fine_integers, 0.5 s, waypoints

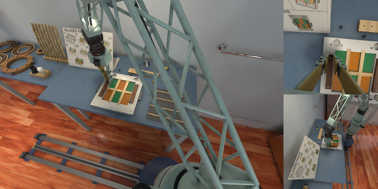R 583 630 911, 0 0 -100, -5 -100 0, 20. Base. Camera 49 227 1581, 55 14 -82, 24 -97 0
58348,62980,91130,31391,-863,30,2008,0,0,0

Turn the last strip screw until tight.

58343,62984,91033,31390,-863,28,32,7,-8,-2
